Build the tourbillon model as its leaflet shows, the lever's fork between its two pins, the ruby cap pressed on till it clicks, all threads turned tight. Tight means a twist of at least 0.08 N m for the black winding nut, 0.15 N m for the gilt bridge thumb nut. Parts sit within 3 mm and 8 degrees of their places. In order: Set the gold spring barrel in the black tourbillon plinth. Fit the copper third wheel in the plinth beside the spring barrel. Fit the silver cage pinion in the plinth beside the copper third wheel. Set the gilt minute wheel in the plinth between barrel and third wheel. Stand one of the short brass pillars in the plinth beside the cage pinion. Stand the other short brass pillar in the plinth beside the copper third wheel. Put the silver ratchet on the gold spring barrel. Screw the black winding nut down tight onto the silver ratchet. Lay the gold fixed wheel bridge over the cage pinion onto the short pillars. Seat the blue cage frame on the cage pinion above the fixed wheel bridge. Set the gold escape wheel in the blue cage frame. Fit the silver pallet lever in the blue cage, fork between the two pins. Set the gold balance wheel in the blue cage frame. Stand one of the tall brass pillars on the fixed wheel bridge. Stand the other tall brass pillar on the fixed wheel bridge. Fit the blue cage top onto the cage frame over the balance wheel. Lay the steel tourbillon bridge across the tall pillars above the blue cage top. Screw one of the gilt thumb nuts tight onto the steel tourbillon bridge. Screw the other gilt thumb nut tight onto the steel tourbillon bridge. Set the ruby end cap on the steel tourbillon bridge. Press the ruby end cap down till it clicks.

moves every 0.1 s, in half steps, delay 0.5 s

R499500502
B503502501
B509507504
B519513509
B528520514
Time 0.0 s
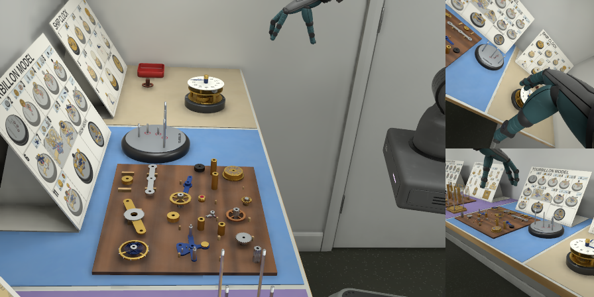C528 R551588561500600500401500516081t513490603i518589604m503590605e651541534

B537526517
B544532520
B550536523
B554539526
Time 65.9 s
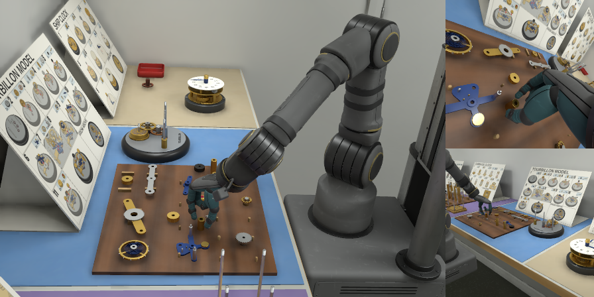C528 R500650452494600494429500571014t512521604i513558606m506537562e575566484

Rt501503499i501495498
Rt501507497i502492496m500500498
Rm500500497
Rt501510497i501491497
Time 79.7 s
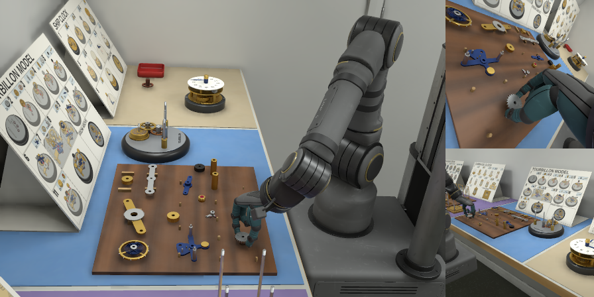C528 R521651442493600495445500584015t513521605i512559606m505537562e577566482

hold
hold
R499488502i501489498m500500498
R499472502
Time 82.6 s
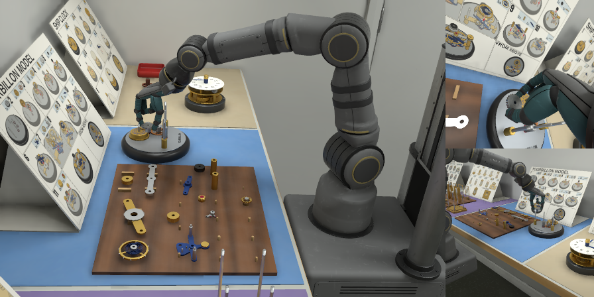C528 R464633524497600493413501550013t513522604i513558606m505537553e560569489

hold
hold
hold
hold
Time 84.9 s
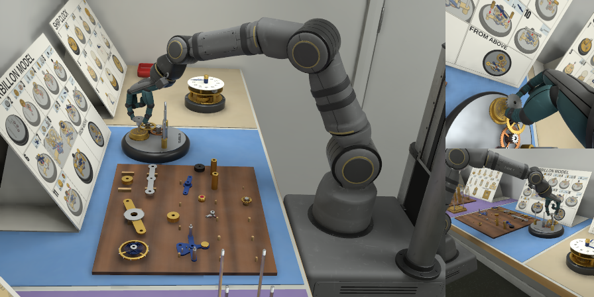C528 R458638537496600492410500543014t514522604i513558605m505538552e551573494

R500502500
R500504500
R500508500
R500508500
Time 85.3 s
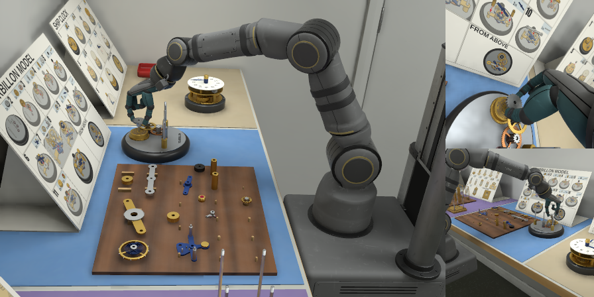C528 R458639537496600492410500543014t514522604i513558605m505538552e551573494

R500510500
R500510500
R500500500t500510497
hold
hold
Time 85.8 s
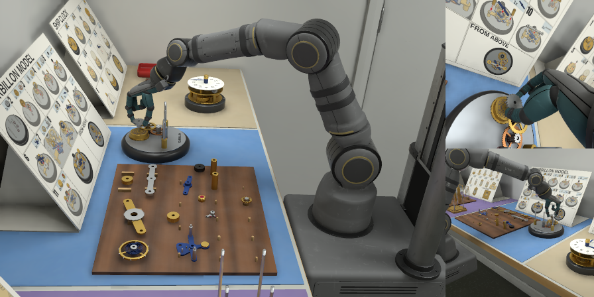C528 R458639537496600492410500543014t514522604i513558605m505538552e551573494

hold
hold
hold
R500498500
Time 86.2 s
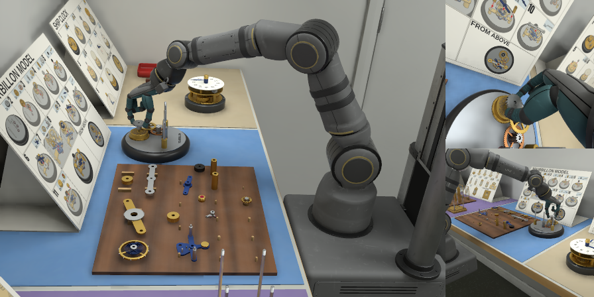C528 R458640537496600492410500543014t514522604i513558605m505538552e550573494

R500500500
R500502500
R500506500
R500508500
R500508500
R500508500
R500508500
R500510500t500510498
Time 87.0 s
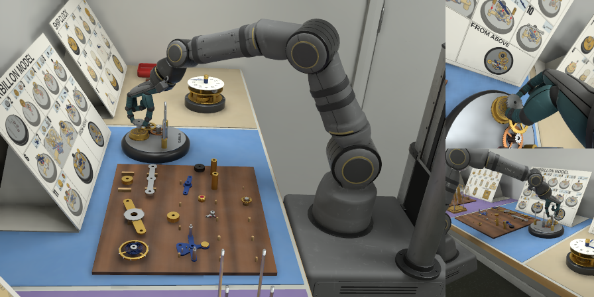C528 R458640537496600492410500543014t513522604i513558605m505538552e551573494

hold
hold
hold
hold
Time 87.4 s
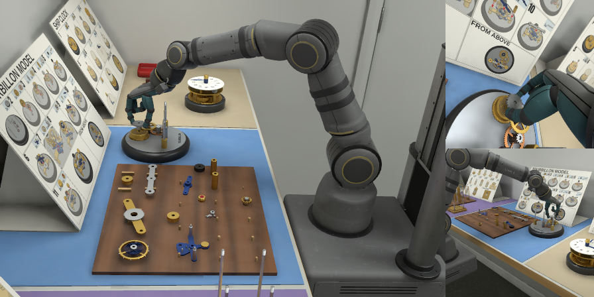C528 R458641537496600492410500543014t513522604i513558605m505538552e550573494

Rt500506499i501493499
R500498500t500501500i500499500
Rt500499500i500501500
Rt500499500i500501500
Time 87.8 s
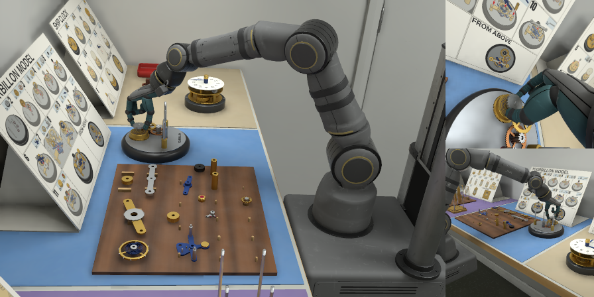C528 R458642537496600492410500543014t513522604i513558605m505538552e550573494

R500498500t500498500i500502500
R500496500t500497500i500502500
R500490500t500492500i500507500m500499503
R500478500t500490500i500509500m500499505
R500456500i500507500m500500506
R501434498500498500500m500500505
R503426490503482499500m500500505
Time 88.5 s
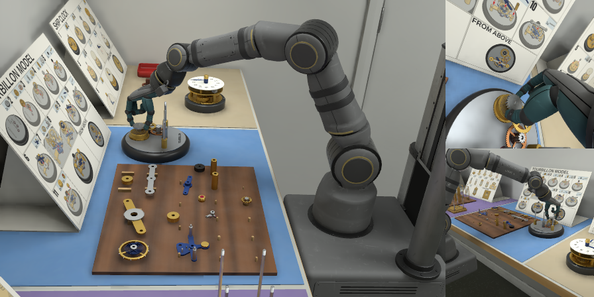C528 R458642537496600492410500543017t513520604i512561606m505538552e550573494

R513432480503462499500
R534454459505440498500
R559474442505426498500m500500501
R581490429507420499500
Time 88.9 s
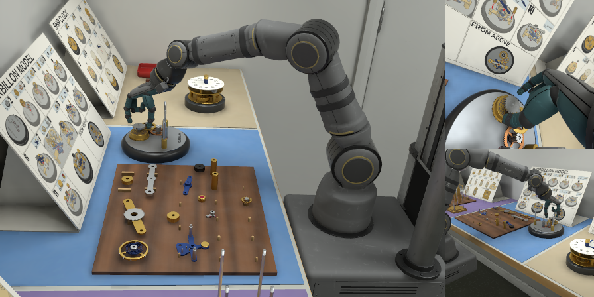C528 R459639537496600492410500543029t513511605i512569606m505537557e551573494

R596498421506418501500
R608506416504422500500
R619516413504426500500
R622534412504430500500
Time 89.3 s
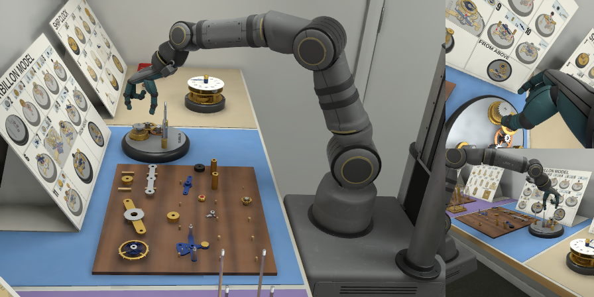C528 R461628533499600493403500524032t513509604i512570606m505537562e557570495

R616550418503434499500
R595566434502440501500
R568574451502446501500
R541568472500460500500
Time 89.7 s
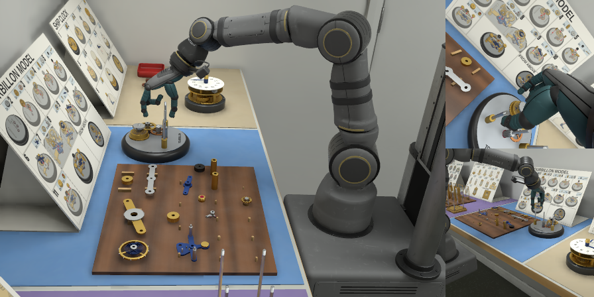C528 R476628521500600497402500482032t513509604i512570606m505537562e571567493

R521556486501474498500
R507536495
hold
hold
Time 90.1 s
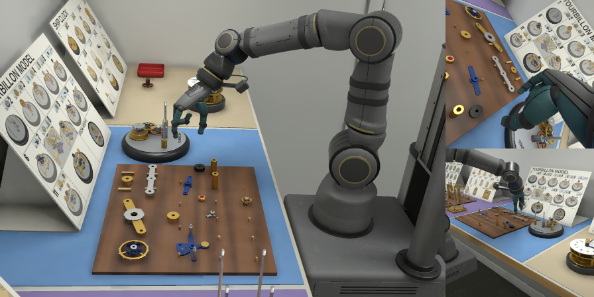C528 R492634510500600499412500453032t513509604i512570606m505537562e580566492

hold
hold
R501510503t500503500i500498500
R501522503t500505500i500496500
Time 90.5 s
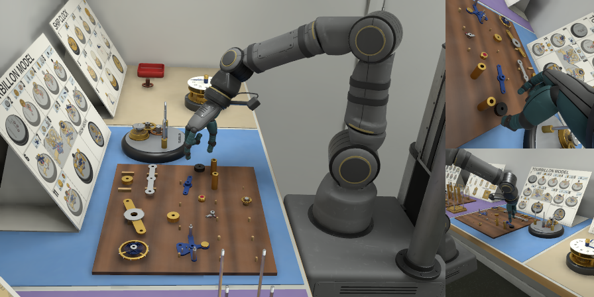C528 R497643507500600500422500438032t513509604i512570606m505537562e579566492

R501536503t500505500i500496500
R500544500t500504500i500495500
R500538500t500504500i500495500
R500528500t500504500i500494500
Rt500504500i500494500
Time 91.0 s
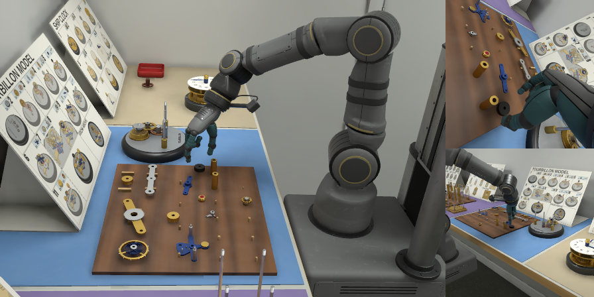C528 R497645507500600500422500437030t513510604i512569606m505537562e578566492

Rt500504500i500494500
Rt500504500i500493500
Rt500504500i501493500
Rt500504500i501493500
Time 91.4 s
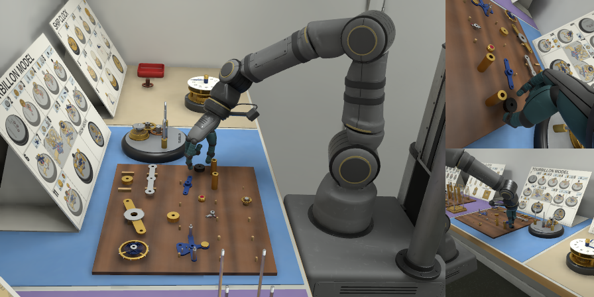C528 R498651507500600500422500437023t513515605i512564606m505537562e576566493

Rt500501500i500497499
Rt500506499i501493498
Rt501511497i502489496m500500497
Rt501515496i502486496
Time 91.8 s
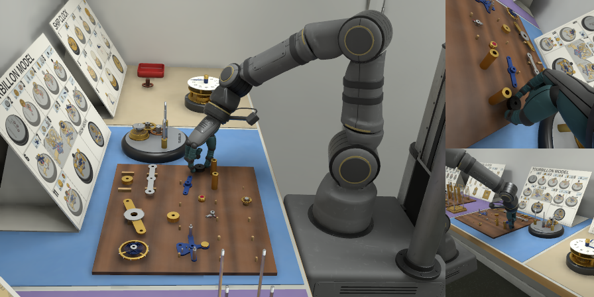C528 R498652507500600500422500437014t513520605i512556606m505537562e575566493

hold
R499498502t501515496i502486495m500500497
R499488502
R499474502m500500497
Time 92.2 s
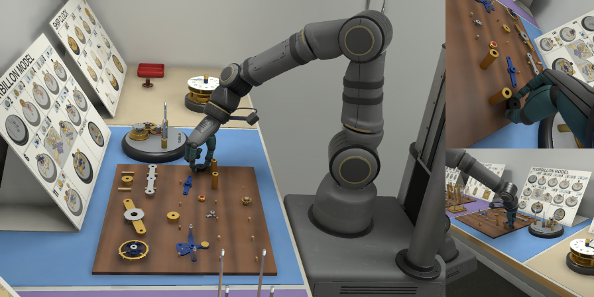C528 R498652507500600500422500437012t513520605i513553606m505537562e575566493

R497450501
R495426502500502500500t501514496m500500497
R480402512500508500500
R461390527500514500500
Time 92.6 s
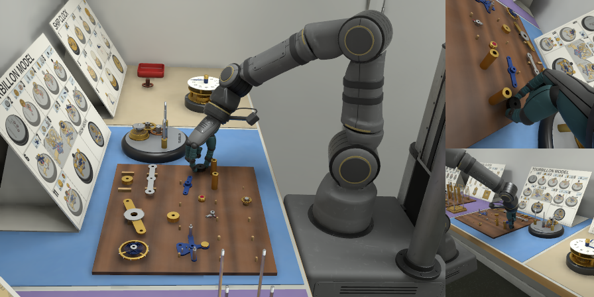C528 R498652507500600500422500437011t513521604i513553606m505537559e575566493

R432400549500520500500t502514496m500501498
R407418567500520500500
R389446580500522500500
R378466588499522502500
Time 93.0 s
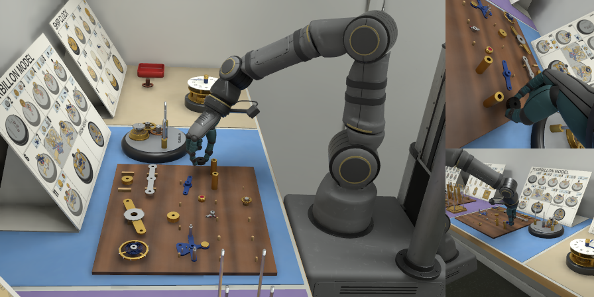C528 R497646507500600500422500437011t513521604i513553605m506537556e578566492

R377484592499526502500
R377496595499528502500
R387512588502528501500
R402528578502528501500
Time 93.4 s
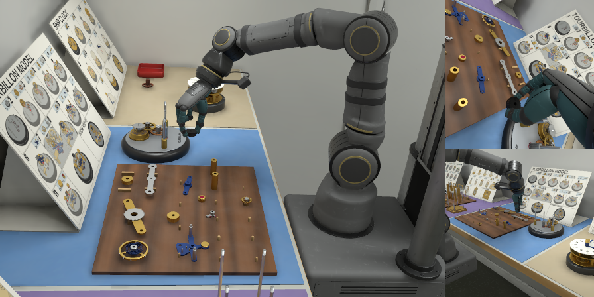C528 R489631513500600500417500444011t513521604i513553605m506538553e575566493

R432548553501520503500
R464560531
R485556512
R495544504
